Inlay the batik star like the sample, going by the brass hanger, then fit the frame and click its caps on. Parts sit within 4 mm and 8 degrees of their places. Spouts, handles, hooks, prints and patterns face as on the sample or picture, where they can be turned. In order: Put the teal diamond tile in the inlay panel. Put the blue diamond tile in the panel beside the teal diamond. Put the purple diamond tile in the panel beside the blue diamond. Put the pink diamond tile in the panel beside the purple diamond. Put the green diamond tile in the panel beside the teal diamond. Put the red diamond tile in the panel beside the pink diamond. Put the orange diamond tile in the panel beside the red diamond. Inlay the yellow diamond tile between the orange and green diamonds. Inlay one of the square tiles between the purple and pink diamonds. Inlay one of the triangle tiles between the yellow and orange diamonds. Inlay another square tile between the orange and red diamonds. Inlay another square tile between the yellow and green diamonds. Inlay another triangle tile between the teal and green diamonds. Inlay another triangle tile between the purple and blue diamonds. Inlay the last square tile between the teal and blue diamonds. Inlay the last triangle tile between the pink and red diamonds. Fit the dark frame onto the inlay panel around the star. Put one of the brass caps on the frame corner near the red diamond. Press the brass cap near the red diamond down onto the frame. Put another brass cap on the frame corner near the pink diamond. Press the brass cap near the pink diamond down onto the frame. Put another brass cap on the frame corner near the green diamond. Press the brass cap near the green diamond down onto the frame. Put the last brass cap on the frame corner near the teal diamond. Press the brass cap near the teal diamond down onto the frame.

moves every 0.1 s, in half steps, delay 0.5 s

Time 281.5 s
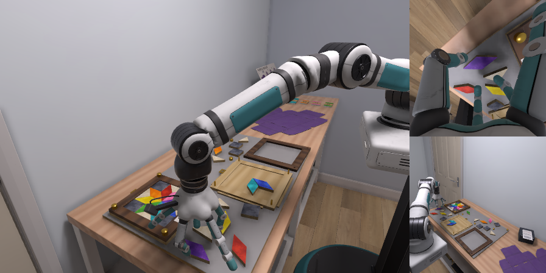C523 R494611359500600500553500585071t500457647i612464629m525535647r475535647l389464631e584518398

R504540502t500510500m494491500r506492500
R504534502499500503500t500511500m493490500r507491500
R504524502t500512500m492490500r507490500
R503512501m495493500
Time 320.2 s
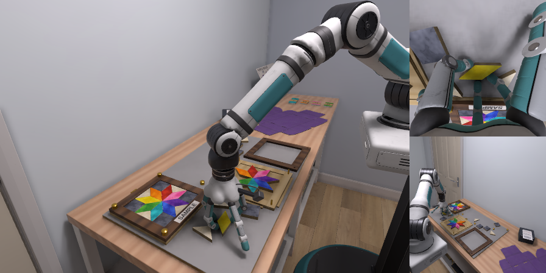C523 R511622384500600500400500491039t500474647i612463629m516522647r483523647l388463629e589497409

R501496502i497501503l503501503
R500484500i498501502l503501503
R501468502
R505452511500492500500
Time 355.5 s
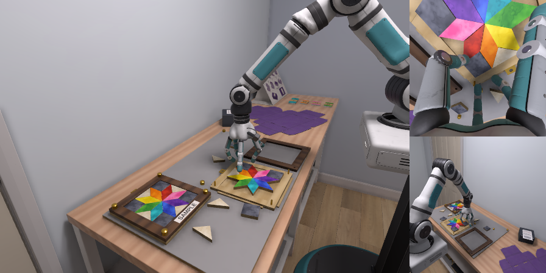C523 R536611457507600496416508554062t500461647i611464631m523532647r477532646l389464631e603477445

R501486605504504507500t500491500m506508500r494508500
R501490617503504505500
R499498622502504503500
R500504619
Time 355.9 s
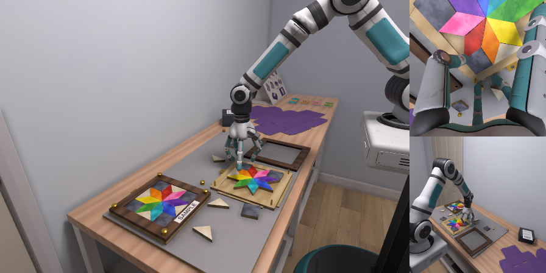C523 R536611460505600497416506554065t500459647i611464631m523533647r477533646l389464631e604477446

R500508608502502499500
R500508592502504499500
R502508564
R502506538
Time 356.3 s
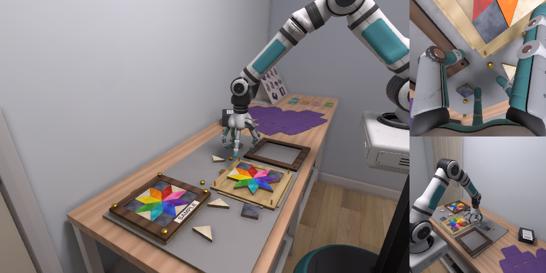C523 R536609482500600499417501556087t500448647i611464631m530541647r470541646l388464630e606477454

R502502515
R502498503
hold
hold
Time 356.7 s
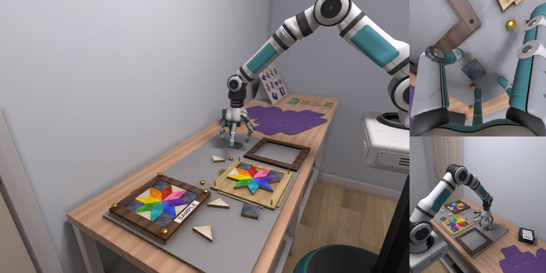C523 R535610506500600500418501558089t500448647i611464631m531542647r469542646l388464630e604484466

hold
hold
R502516499t500504500m498497500r502497500l499499499
R502534499501500502500t500507500m496494500r504494500
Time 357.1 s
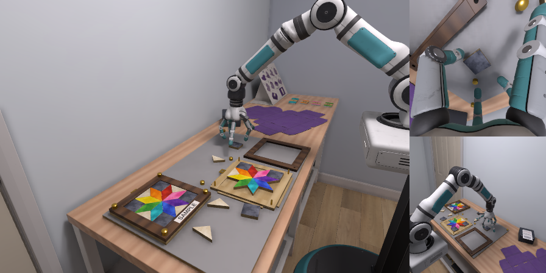C523 R535611511500600500419500558089t500448647i611464631m531542647r469542646l388464630e604486468

R502540499t500510500m494492500r506492500
R502536499t500511500i501500498m493491500r507491500l499500499
R503526501t500512500m493490500r507491500
R501512502t500511500m493490500r507491500
R503504501t500503499i502499498m498498499r501498500l500500499
Rt500502499i502499499m499498499r501498500l501500501
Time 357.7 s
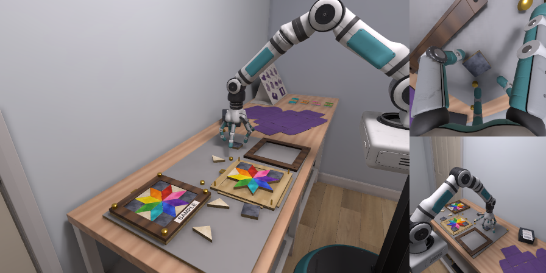C523 R535615511500600500419500558084t500451647i611464631m530541647r471540646l388463630e603488469

Ri501499499
Rt500503500m499498500l501500500
Ri498501501
hold
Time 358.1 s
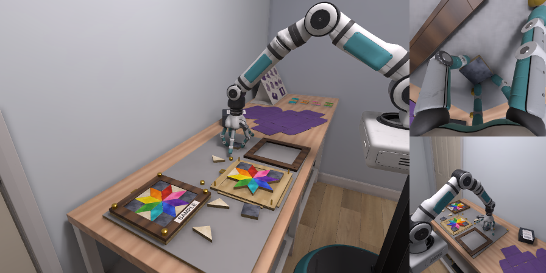C523 R535621511500600501419500558057t500464647i609465633m522530647r478530646l389464631e601491470

R502496499i498501502l502501502
R502484499i498501502r501498499
R502470499
R499452491i499500501l502501502
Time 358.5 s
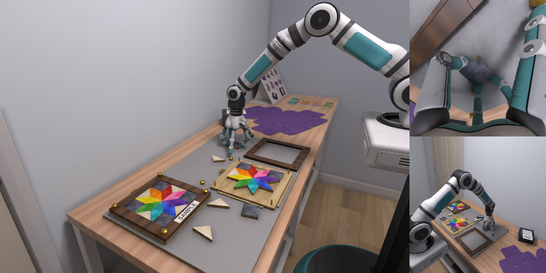C523 R535622511500600501419499558056t500465646i610464632m521530646r479530647l391464632e600491470

R494442475t500502499i499500500
R489448448
R484462423500498500500i500500499l500500499
R476480402i500501500
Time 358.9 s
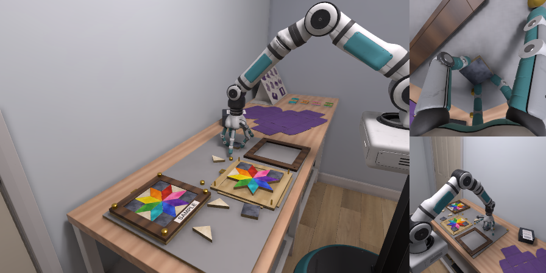C523 R535620510500600501419499558056t500465647i608465634m521530647r479530647l392465634e601490470

R472492388498498501500
R471498384497496499500i500500501r500499500l499500500
R473498383
R473500383500498500500
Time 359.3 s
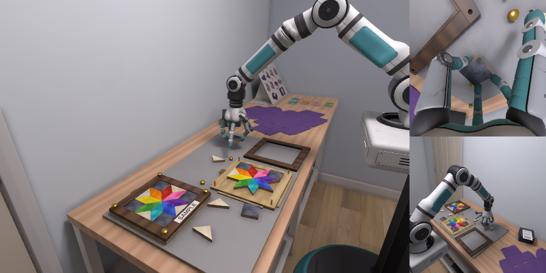C523 R534610504500600501419499558056t500465647i605466635m521529647r479529646l394466635e604484465

R473498383i501499499m500498499l501500500
R473502383498498501500i502499498l498499498
R472508386498496501500l498499498
R474516396l501500500
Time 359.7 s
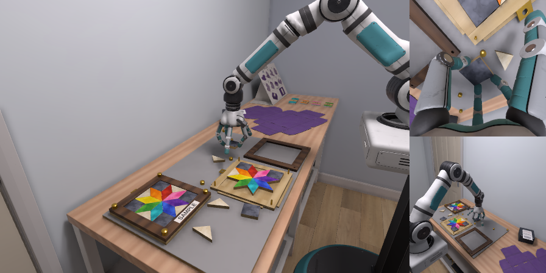C523 R527607481500600500417499556056t500465647i606466635m521529647r479529646l394466634e603480454

R479518412498498501500
R487516440
R494512466
R499504487
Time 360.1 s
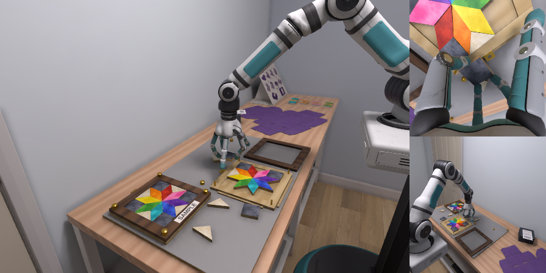C523 R521608454500600501417499555056t500465647i607465635m521529646r479530646l394466635e599481442

hold
hold
R503498501
R503500501
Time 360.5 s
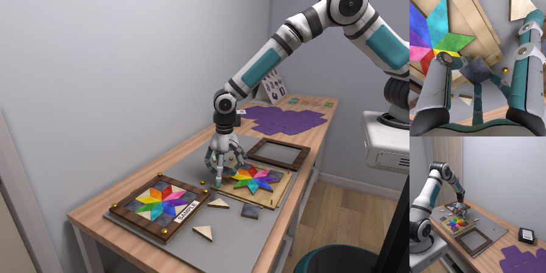C523 R516612435500600501416499554056t500465647i606466635m521529646r479530646l395466635e595484433

R503508501500498500500
R501516502
R501520502
R503518501
R503512501
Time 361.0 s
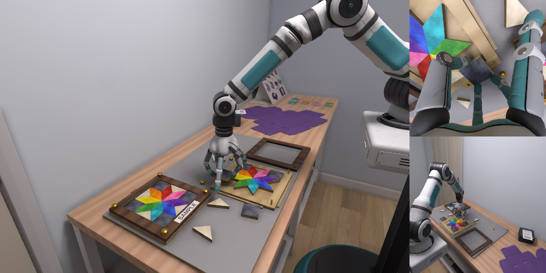C523 R515613433499600500416499554056t500465647i606466635m521529646r479530646l395466635e595485433

R503506501
R503502501
hold
hold
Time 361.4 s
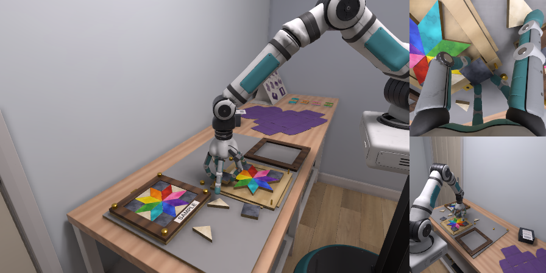C523 R515616433500600500415500553056t500465647i606466635m521529646r479530646l395466635e593487433

hold
Rt500501500i501500499m500499500
R503500501t500501500i501500500m500499500r500499500
R501498502499500498500t500499500m500501500r500501500
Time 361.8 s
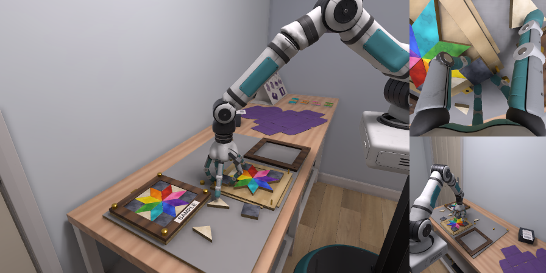C523 R515619433500600500415500553056t500465647i606466635m521529646r479530646l395466635e592488433

R501496502497500495500m501501500r499501500
R501494502493500488500t500498500i501500500r499502500
R501490502490498483500m501502500r498502500
R508490498492500486500t500497500i501500500r499501500l499500499
R516494495495500491500i503499497l496499497
R523496491i505498495l495498496
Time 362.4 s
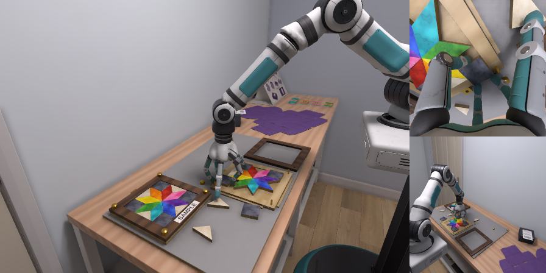C523 R515619433501600500415501553057t500464647i605466636m522530646r479530647l395466635e592488433

R523498491i506498495l494498496
R518498491
R513496494l497499498
R508496498i501499499
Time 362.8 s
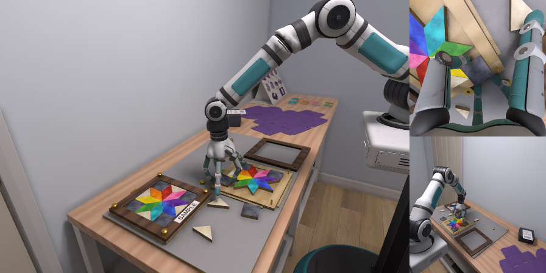C523 R516617433511599494416512553061t500462647i606466635m523531646r477532647l395466635e590491434

hold
R501490502
R499482503
R501474502501500506500
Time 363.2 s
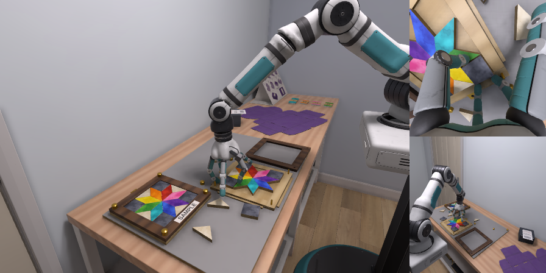C523 R520617430512599493416514552062t500461647i612464630m523532646r477532647l388463630e591489434

R503470501506500510500
R503478501
hold
hold
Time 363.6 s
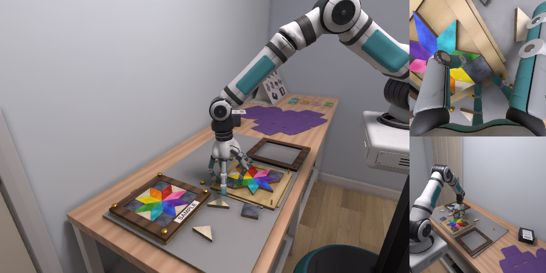C523 R520616430512599493416514552062t500461647i613463629m523532646r477532647l388463630e592489434

hold
R499494487501514502500
R492490467503530505500
R482488443504550507500
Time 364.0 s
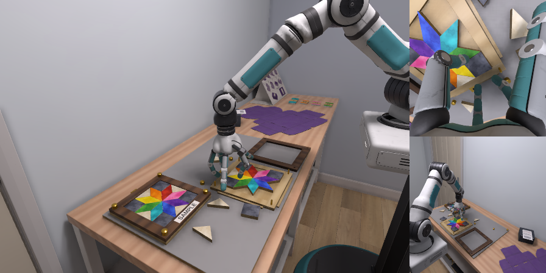C523 R520611430507600496415508553062t500461647i613463629m523532646r477532647l388463630e595484433

R474486422507566507500
R469488414506576506500
R467490412504580502500
R467494412503580501500
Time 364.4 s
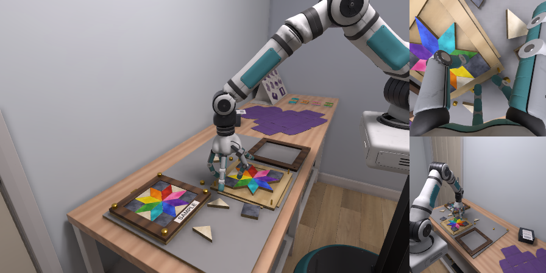C523 R519611428506600496420507559062t500461647i613463629m523532646r477532647l388463630e595484432

R467498408501582502500
R466500406501586502500
R466504406501586502500
R467508408499584503500
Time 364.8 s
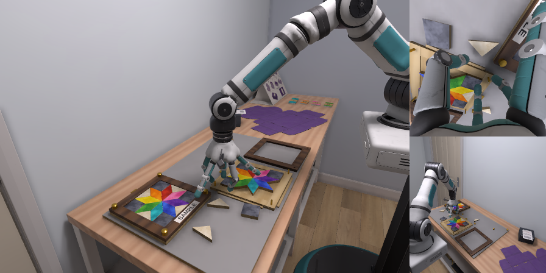C523 R513609411501600499459501591062t500461647i613463629m523532646r477532647l388463630e595485424

R471510422498572501500
R482506448498550501500
R492504472498528501500
R498498489
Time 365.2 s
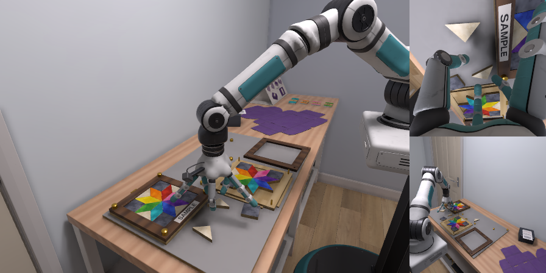C523 R505609391501600501521499598062t500461647i613463629m523532646r477532647l388463630e590493414

R502498499
hold
hold
R501514502t500504500m499498500r501497500
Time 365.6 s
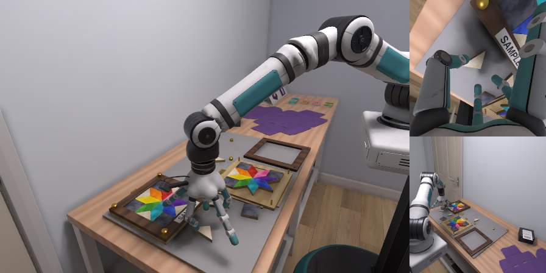C523 R499611376501600500563499578062t500461647i613463629m523532646r477532647l388463630e586504406

R501532502t500507500m497495500r504494500
R504540502t500510500m495492500r506492500
R503536501t500511500m493490500r507491500
R503526501501500502500t500512500m493490500r507490500
R503512501t500506500m493490500r506491500
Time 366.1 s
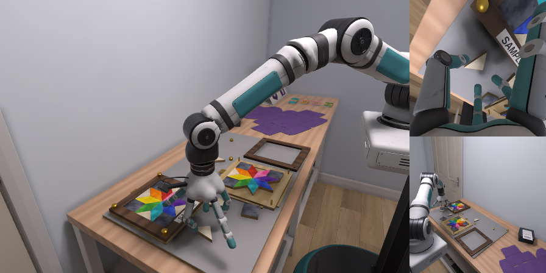C523 R499612375500600500564500576062t500461647i613463629m523532646r477532647l388463630e586505406

Rt500506500m497496500r503495500
Rt500504500m497496500r503496500
R503498501t500503499i499501501m499500499r501499499
Ri498501502m499499499l501501501
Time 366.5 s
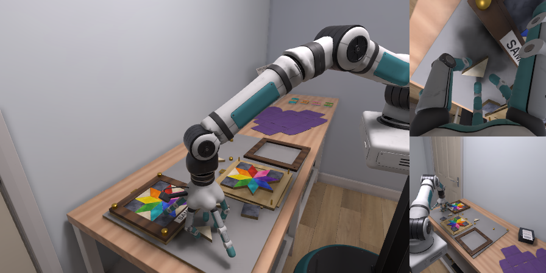C523 R499620375501600500564500577045t500470647i613463629m519525647r482525647l388463630e584510405

Ri498501502l502501502
Ri498501502
R503496501
R503484501
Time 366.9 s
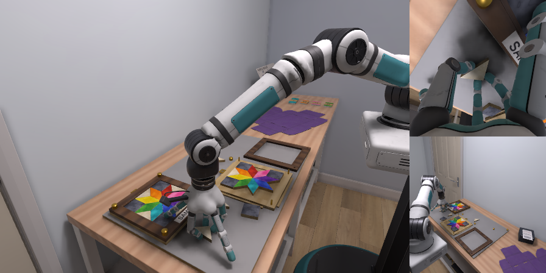C523 R499622375500600500564500576028t500478647i613463629m513518647r487517647l388463630e584510405

R504468502
R508450509
R517440520500498500500
R534448540500496500500
R548462560500494500500
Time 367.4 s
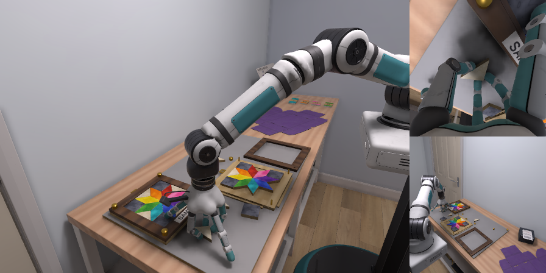C523 R499622375500600500564500576028t500479647i611464631m513518647r487518647l390465632e584510405

R560478576500492500500
R570492584499490498500
R572502587499490498500
R572508587500490500500
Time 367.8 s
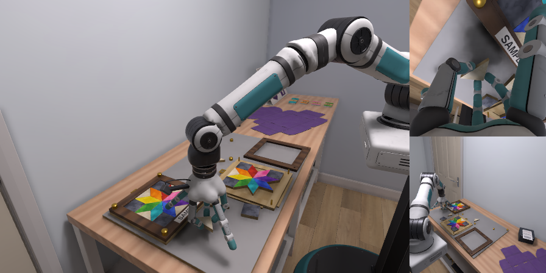C523 R500612377500600500564500577028t500479647i610464632m513518647r487518647l390465632e587503407

R565514580502492499500
R555518567502494499500
R540516546502494499500
R524510528
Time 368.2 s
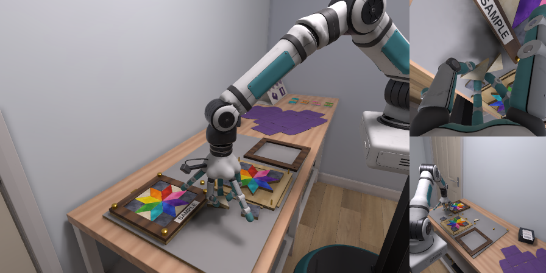C523 R512608393500600500559500581028t500479647i610464632m513518647r487518647l390465632e595488415

R512504512
R505500504500500500500
hold
hold
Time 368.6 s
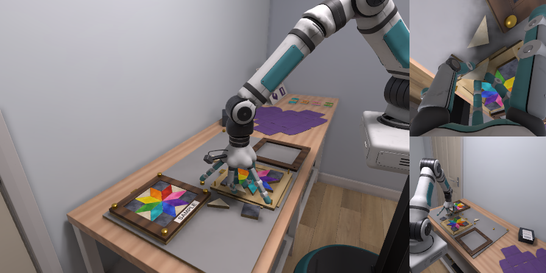C523 R526611410500600500554500584028t500479647i610464632m513518647r487518647l390465632e601479422

R502508499
R502518499500498500500
R503522501
R501518502
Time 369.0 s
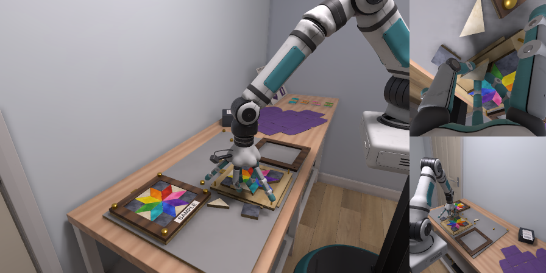C523 R529613414500600500553500585028t500479647i610464632m513518647r487518647l390465632e602478424

R501514502
R503508501
hold
hold
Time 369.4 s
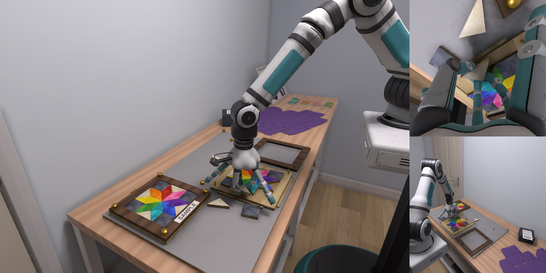C523 R529616413500600500552500586028t500479647i610464632m513518647r487518647l390465632e600480424

hold
R503498501t500501500m499500500r501500500
R503500501t500501500m500499500r500499500
Rt500499500m500501500r500501500
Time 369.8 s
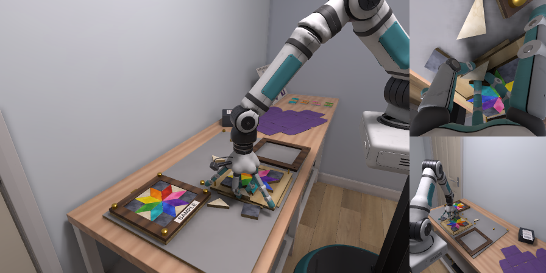C523 R529619413500600500552500586028t500479647i610464632m513518647r487518647l390465632e598481423

R502496499503500498500m501501500r499501500
R502492499510502494500t500498500
R500492500517502490500t500498500m501502500r499502500
R507494507515502491500t500497500i501500499r499502500l499500499
R512494516509500495500i502499498l498499498
R516494523503500498500
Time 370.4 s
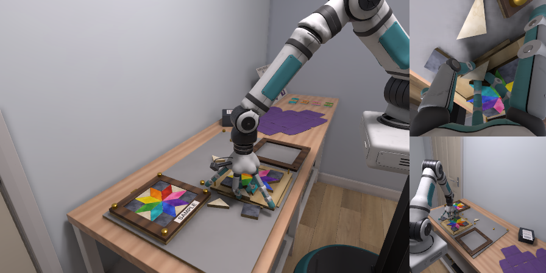C523 R529619413500600500552500586028t500478647i610464632m513518647r487518647l390465632e598482423

R518496526i502499498l497499497
R515498521
R511498514l497499497
hold
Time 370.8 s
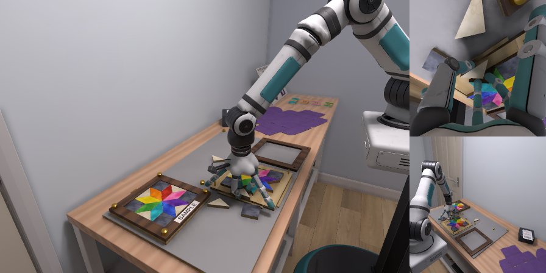C523 R529618414506599510553488584033t500476647i610465632m514520647r486520647l390465632e597483421

R502496503
R500490500l497499497
R499480498
R502472499496500505500
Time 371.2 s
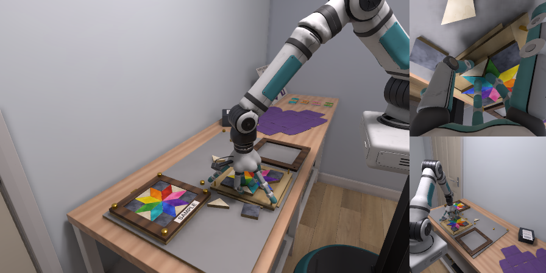C523 R532617419507599511553486584035t500474647i612464630m515520647r485521647l390464632e598482423

R503472501491498508500
R503482501
R503492501
hold
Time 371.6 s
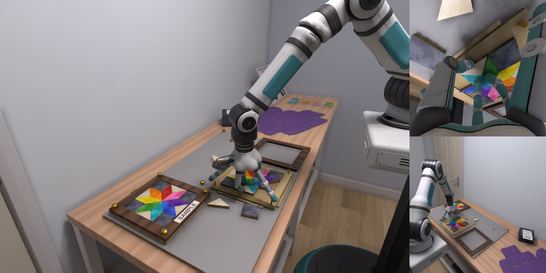C523 R533617420508599511553486584035t500474647i612463630m515520647r485521647l389464631e599481423

hold
R491496494497496502500t500499500m501501500r499501500
R476494484494488501500t500496500m503504500r497504500
R453492470492478502500t500492500m505507500r495506500
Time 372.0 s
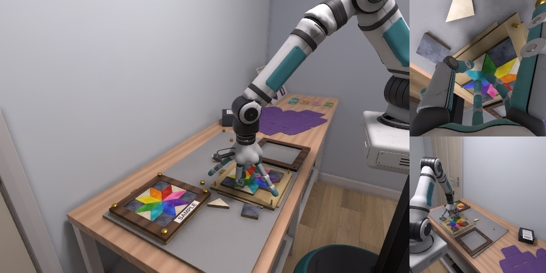C523 R533612419504600508552492585035t500474647i612463629m515520647r485521647l389464630e602478424

R434494456493470504500t500490500m507509500r494508500
R423496451493466504500t500490500m507509500r494509500
R429500452492468502500
R449502466497476502500
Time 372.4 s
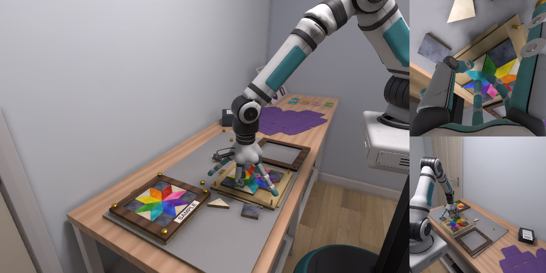C523 R532612419503600507551493586035t500474647i612463630m515521647r485521647l389464630e602478424

R470502481498486501500m501501500
R488500491498494501500
R499498498
hold
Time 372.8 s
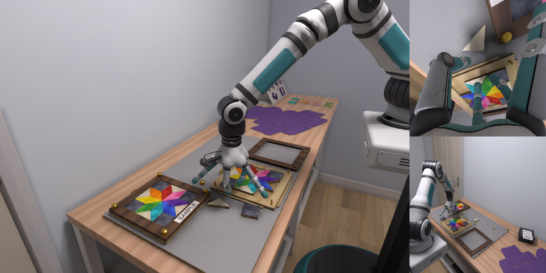C523 R518611410501600502532498595054t500464647i612463629m521529647r480528647l388464630e596484422

hold
R503516501t500502500m499498500r501498500l499500499
R504532502t500506500m496495500r503495500
R504540502t500509500m495493500r505492500
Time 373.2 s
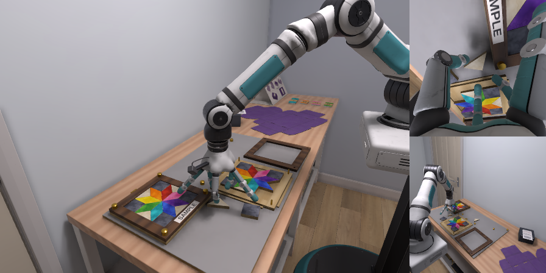C523 R509612404501600500520500598063t500461647i612463629m523532647r477532647l388464630e592490420

R503536501t500511500m493491500r507491500l498499498
R503524501t500511500m493491500r507490500
R503512501t500511500m494490500r507490500
R503504501t500503499i499500501m499497499r502497499l499500499
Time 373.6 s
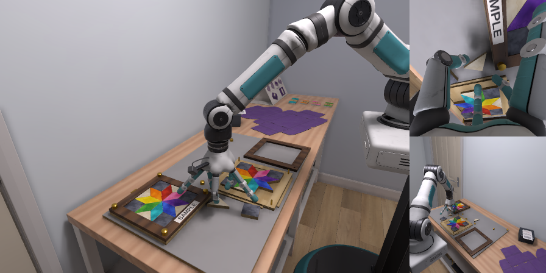C523 R509613404500600500520500598062t500461647i612463629m523532647r477532647l388464630e591491419

Rt500503499i498501502m499497499r502497499l501500501
Rt500503499i497501502m500497499r502498499
Ri498501502l501500501
Ri497501502
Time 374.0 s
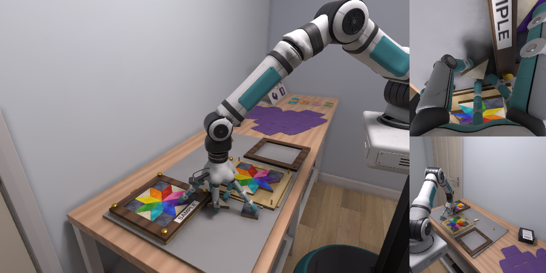C523 R510621404500600500520500598040t500473647i612463629m516524647r483523647l389464631e588495419

Ri496501503
R501496502m499498499r501498499
R503486501
R504470502500498500500
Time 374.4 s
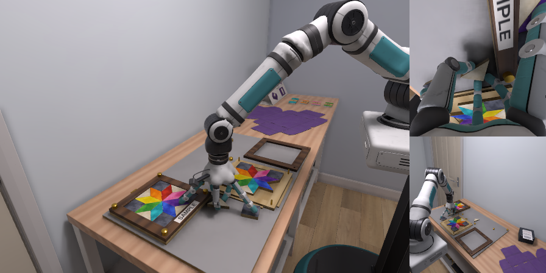C523 R510622404500600500520500598029t500478646i612464630m512519646r487518647l389464631e588495419

R515454505500492500500
R529446508500484500500
R555450518500466500500
R582462527500448500500
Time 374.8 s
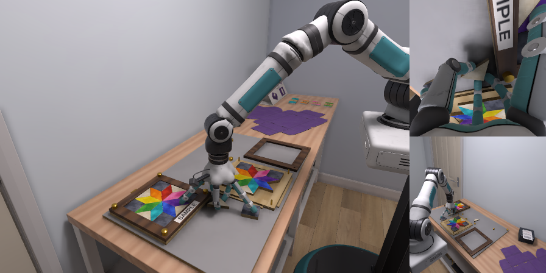C523 R510621404500600500520500598028t500479647i610464631m512519646r487518647l390464632e588495419

R607478533500432500500
R622492538500422500500
R627502540502420499500
R624508539501420497500
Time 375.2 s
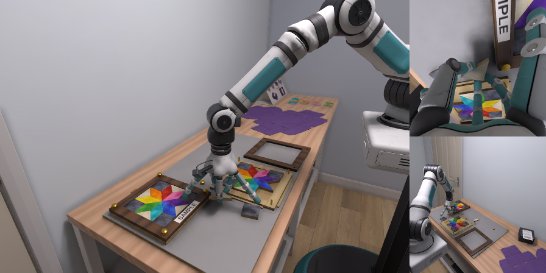C523 R512613405500600500514500599027t500479647i608465633m512518646r487518647l390464632e593488420

R612514535501426497500
R596516531500438500500
R567514522500458500500
R541510513501474497500
